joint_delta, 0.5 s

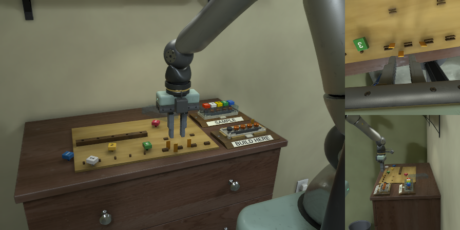R joints -30 17 3 118 -1 46 40, 398 235 69, 0 0 -100, -10 -100 0, 22. Torso joints 563. Base. Camera -296 517 433, 86 -33 -38, -35 -94 2

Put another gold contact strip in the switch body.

R498509502502500488498500
